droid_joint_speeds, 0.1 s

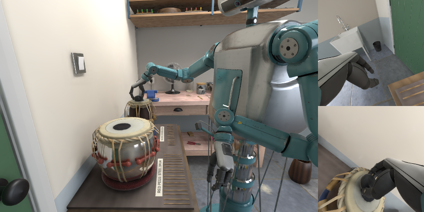R joints 33 56 -22 99 43 -74 33, 520 -418 296, 1 0 -100, 98 -21 1, 41, tips 15 18 124, 22 75 125, 3 74 125. L joints -13 18 -37 127 -38 -112 125, 271 239 139, 34 0 -94, 0 -100 0, 11, tips 15 -29 125, 15 -65 126, 6 -44 74. Torso joints 427. Base. Camera 482 638 526, -10 -96 -27, -99 11 -3

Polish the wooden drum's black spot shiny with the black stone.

[-0.35, 0.39, 0.28, -0.15, 0.38, 0.37, -0.25, 0.72, 0.000, 0.000, 0.000, 0.000, 0.000, 0.000, 0.000, 0.000, 0.000, 0.02, -0.01, 0.00, -0.02, 0.01, 0.00, -0.01, 0.89, 0.000, 0.000, 0.000, 0.000, 0.000, 0.000, 0.000, 0.000, 0.000, 0.000, 0.000, 0.000, 0.00]
